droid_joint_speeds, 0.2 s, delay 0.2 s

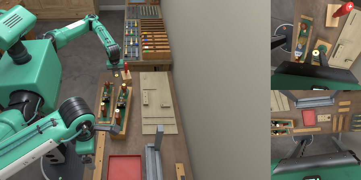R joints 14 118 9 118 126 -97 29, 376 -438 522, 0 0 -100, 0 -100 0, 110. L joints 79 54 -87 125 81 -89 160, 462 218 225, 1 0 -100, 100 -2 1, 24. Torso joints 687. Base. Camera 497 -705 1116, 7 65 -76, 99 -12 -1

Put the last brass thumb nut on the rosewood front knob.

[0.00, 0.00, 0.00, 0.00, 0.00, 0.00, 0.00, 0.00, -0.38, 0.43, -0.19, 0.17, -0.47, 0.33, -0.14, 0.84, 0.000, 0.000, 0.000, 0.00]
